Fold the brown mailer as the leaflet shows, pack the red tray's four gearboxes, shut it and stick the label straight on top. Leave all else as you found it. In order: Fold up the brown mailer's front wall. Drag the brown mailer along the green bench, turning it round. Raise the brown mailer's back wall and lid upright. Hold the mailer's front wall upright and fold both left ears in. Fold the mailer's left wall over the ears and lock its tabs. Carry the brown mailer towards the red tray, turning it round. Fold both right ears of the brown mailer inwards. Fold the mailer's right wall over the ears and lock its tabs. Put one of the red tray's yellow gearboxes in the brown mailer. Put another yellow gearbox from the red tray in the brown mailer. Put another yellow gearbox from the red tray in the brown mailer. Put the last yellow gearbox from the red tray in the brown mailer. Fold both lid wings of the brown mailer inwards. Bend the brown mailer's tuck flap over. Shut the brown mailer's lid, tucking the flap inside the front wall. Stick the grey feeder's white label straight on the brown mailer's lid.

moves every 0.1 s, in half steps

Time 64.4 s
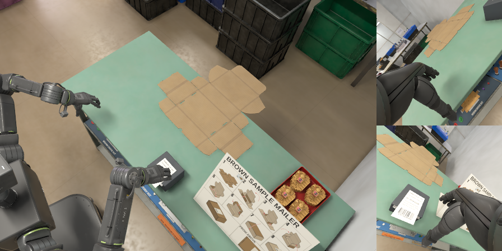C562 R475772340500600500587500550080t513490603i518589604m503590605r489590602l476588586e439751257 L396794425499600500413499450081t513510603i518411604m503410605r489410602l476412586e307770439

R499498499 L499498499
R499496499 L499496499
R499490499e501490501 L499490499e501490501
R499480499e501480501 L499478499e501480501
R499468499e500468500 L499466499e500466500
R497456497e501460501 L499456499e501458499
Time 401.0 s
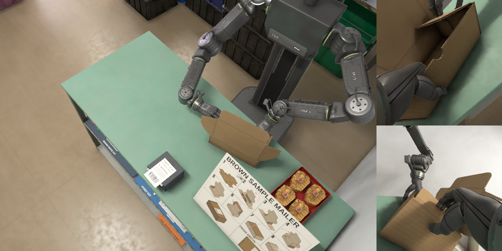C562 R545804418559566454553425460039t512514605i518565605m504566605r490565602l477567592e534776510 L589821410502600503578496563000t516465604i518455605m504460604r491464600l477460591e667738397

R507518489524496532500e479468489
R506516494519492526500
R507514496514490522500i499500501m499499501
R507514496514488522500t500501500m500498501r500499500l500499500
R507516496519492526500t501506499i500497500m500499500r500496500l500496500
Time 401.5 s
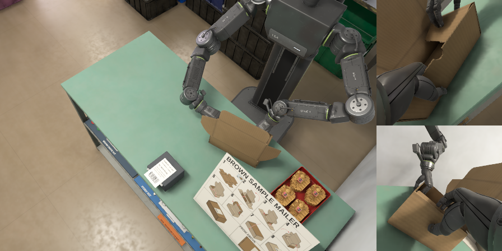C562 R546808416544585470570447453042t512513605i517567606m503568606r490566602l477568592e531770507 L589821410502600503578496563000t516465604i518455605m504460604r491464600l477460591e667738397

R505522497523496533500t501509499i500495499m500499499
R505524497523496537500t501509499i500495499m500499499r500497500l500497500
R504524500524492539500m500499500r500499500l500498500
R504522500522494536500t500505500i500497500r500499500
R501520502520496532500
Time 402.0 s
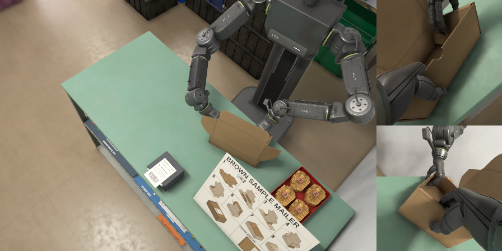C562 R547812416521597487583475450034t513518604i517564605m503566605r490563602l477563592e530764503 L589821410502600503578496563000t516465604i518455605m504460604r491464600l477460591e667738397

R498516501516500525500t500506500i500495500m500498500r500498500l500498500
R497512502513500520500t500507499i500494500m500497500
R495508503508500514500t500508498i500493499m500496499r500497500l500497500
R493506504505500509500t500509498i500492499m500496499r500499500l500497500
Rt500509498m500496499r500499500
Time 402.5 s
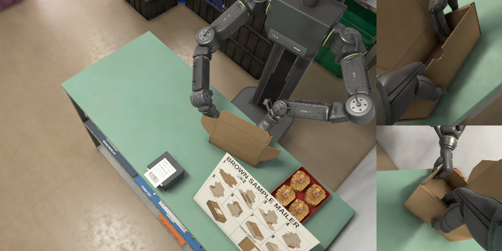C562 R546814417507600496585492448023t512524603i518559605m503562604r490560602l477560592e530761501 L589821410502600503578496563000t516465604i518455605m504460604r491464600l477460591e667738397

Rt501508498i500493499m500497500r500499500l500498500
Rt501509498i500491498m500497500r500498500l500498500
Rt501510497i500489497m500496499l500498500
Rt501512497i499488497m500496499r500498500
R497502502t501513496i499488497m500496499r500498500l500499500
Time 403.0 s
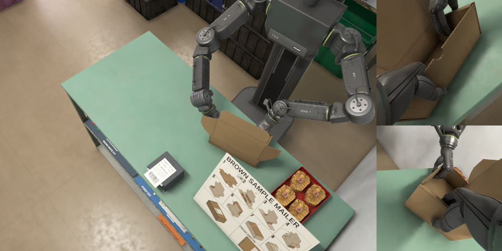C562 R545814417506600496585493448020t512526603i518558605m503559604r490559602l477557592e530761501 L589821410502600503578496562000t516465604i518455605m504460604r491464600l477460591e667738397

Rt501515495i499487497m500496499r500497499
Rt501516495m500495499l500499500
R498502501t501517494i500486496
Rt502518494i500485496m500495499l500498500
Rt502519493m500494499
Rt502521492i499484495
Rt502522491i499483495m501493498r500498500
Rt502523490i499483494
Rt503524490i500482494r500497500
Rt503525489m500493497r500496499
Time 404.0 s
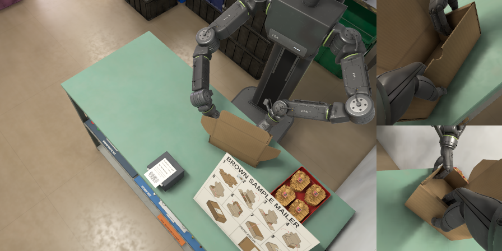C562 R545814417506600496585493448018t512527604i518557605m504558605r489557602l477555592e529761501 L589821410502600503578496562000t516465604i518455605m504460604r491464600l477460591e667738397

R497502502497500495500
R497500502494500490500t503527488i499481493m500492497
R495500503491500485500t503528487i499480493
R496498505489500483500
R498498504489500483500t503529486i498479492m500491497r501496499l500498500
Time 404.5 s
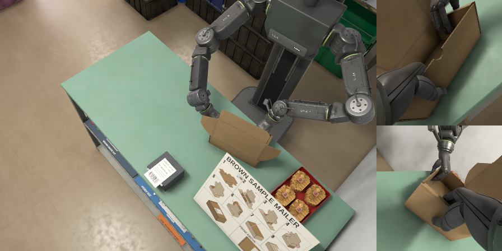C562 R545814418513599492585484449015t513528603i519556605m503556604r489557602l477555592e530763502 L589821410502600503578496562000t516466604i518455605m504460604r491464600l477460591e667738397

R498498504491500485500
R500498500493500488500t504531485i499479492m500491497r500496499l500497500
Rt505531484i500480492l500497499
Rt505530484m501494499r500498500
Rt504531482i496483492m501494498r500498500l500498500
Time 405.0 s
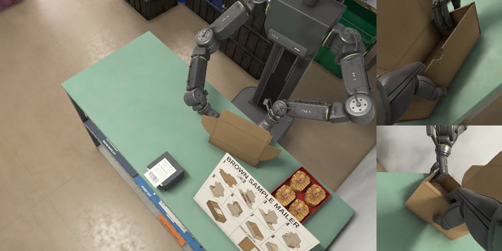C562 R544814418520597487583476450004t512533603i518549604m504550603r490552601l477553591e530765504 L589821410502600503578496563000t516466604i518455604m504460604r491464600l477460591e667738397

Rt505532481i498482491r500498500l500499500
Rt506533480i499481491m500494497r500497499
Rt506533479i500481490l501498500
Rt507534478m500493496r500497499
hold
R506498499500500500500e498492497
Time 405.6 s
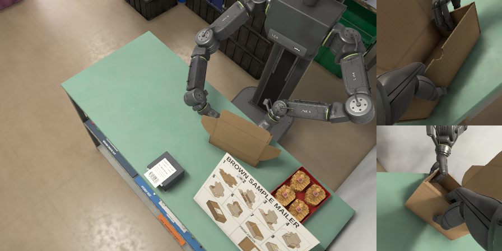C562 R544814418520597487583476450004t512533603i519548604m504550603r489551601l477553592e530765503 L589821410502600503578496563000t516466604i518456604m504460604r491464600l477460591e667738397

R506500499504500507500i497481490l500497499
R508502497509500515500
R508504497513500520500
R508504497514500522500
R508506497514500522500
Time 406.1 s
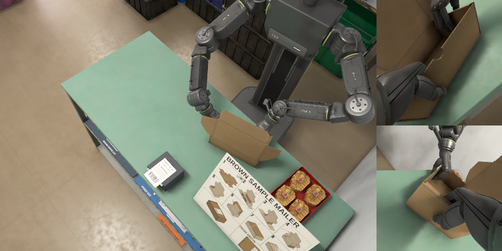C562 R544814418510599494585488448003t512533603i519548604m504549603r489550601l477551591e529761502 L589821410502600503578496563000t516466604i518455604m504460604r491464600l477460591e667738397

R506508499515500524500
R506512499515500524500
R505512497514500522500
R503512498509500515500
hold
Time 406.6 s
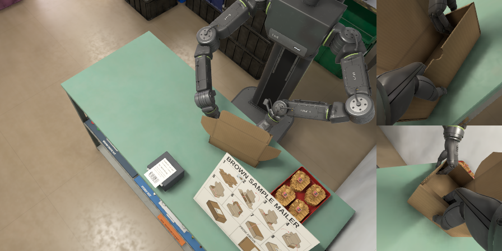C562 R544815418494600503585507448003t512532603i519547603m504548602r490549600l477550591e530757498 L589821410502600503578496563000t516465604i518455605m504459604r491464600l477460591e667738397

hold
hold
R501508502t503520491i499491496m500497499 L502510503t501477489i499512495m500506497r500501499
R501504502503498501500t500501500i500499500m500499500r500500501 L502502503t500499500i500501500m500501500r500501500
R501502502t500499500i500501500m500501500r500501500l500501500 L502500503t500501500i500499500m500499500r500499500l500499500
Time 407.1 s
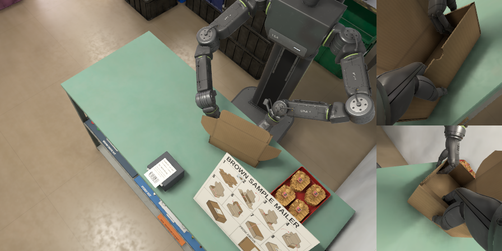C562 R544815418493600504585508448005t512531603i519548603m504548602r490549601l477550591e530757498 L589820410502600503578496563000t516466604i518454605m504459605r491464601l477460591e667738397

Rt500499499i500502500m500502500r500502500l500502500 Lt500501500i500499500m500498500r500498500l500498500
Rt500499499i500502500m500503500r500503500l500503500 Lt500501499i500498499m500498499r500497500l500497500
Rt500498499i500503500m500503500r500504500l500504500 Lt500502499i500497500m500497500r500497500l500496500
Rt500489501i500511501m500510502r500510501l500510501 Lt498508500i500490500m500489501r500487501l499487500
R501494502499502498500t500484501i499516501m500515503r500512501l500512501 L502494503t498513501i500482501m500486501r500479502l500485501
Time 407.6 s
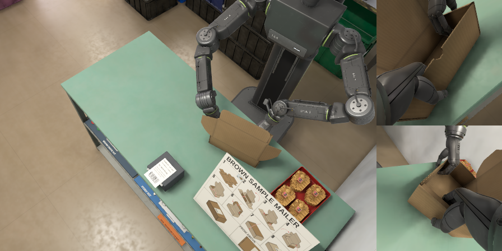C562 R544815418492600505585509449021t512523603i519557604m504557603r489557601l477558592e530757498 L589820410503600504578495563010t515473604i518448604m504451605r491454601l476451591e667738397

R501470502495504491500t500487501i499512501r500510501l500511500 L501470502t498512501i499479500r499484501l499486501
R499442503491506485500t500497501i499501501m500503502r500502501l500503500 L499442503t498508500i499483499m499489500r499490500l500491500e510462496
R498422504490506487500t500496501i500503501m500504501r500504500l499505500 L499414503i500498500m499494500r499494500l500493500e514444496
R499416506495504492500t500493500i500507500m500507500r500508500l499508500e485484509 L501400502i500506501e518436498
R495418510499510494500e477464516 L506394499500496500500i500508501e524434501
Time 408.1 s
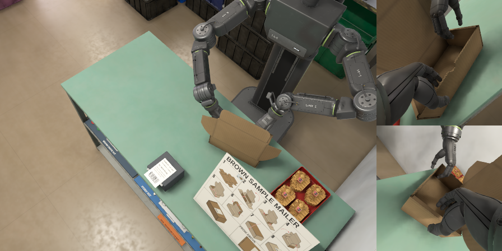C562 R544802418500600500584500445046t512510605i518569605m504569605r489569602l477571592e526754502 L589806410503600504578496563034t513483604i517435605m503439605r490438602l476437592e670730396

R487426517502518492500e474466526 L516396495500492500500
R471440532502530487500e464472548 L539412483502478499500
R460458549502536485500e464488567 L561430474502466499500
R450474559501540483500 L583452463502458499500
R447484563503540482500 L591466458502454499500
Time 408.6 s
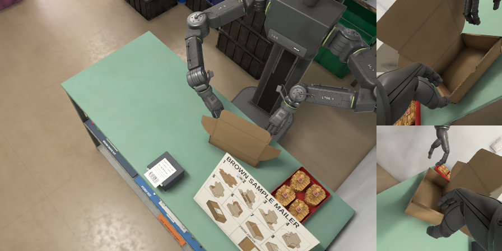C562 R537791426509600500568493427051t512508604i518571605m504572605r489572602l477573592e519749513 L600789405501600505564495577032t513483604i517438605m503439605r490438602l477436592e682720398

R446490564503540482500 L593478449503454498500
R446490564504540483500 L587484439502452496500
R444490565504540483500 L563492423502452496500
R444490565504542483500 L537500409501452497500e512498504
R444492565503542482500 L512506398501454497500
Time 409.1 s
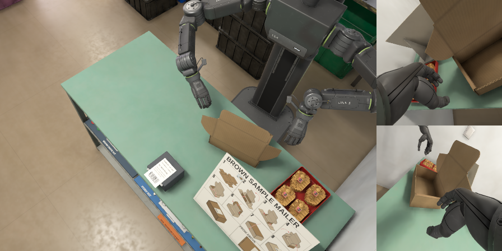C562 R525789440522598497541488410051t512508604i518571605m504572605r489572602l477573592e514749532 L615787390500600508533493594032t513483604i517438605m503439605r490438602l477436592e696722402

R444492565503540482500 L496510392501454497500
R444490565502540485500e496484578 L487512392502452499500
R446490564502540485500e499480574 L485514392500452500500
R446490564502540485500 L485514392500452500500
R449490562502538485500 L487514392499452498500
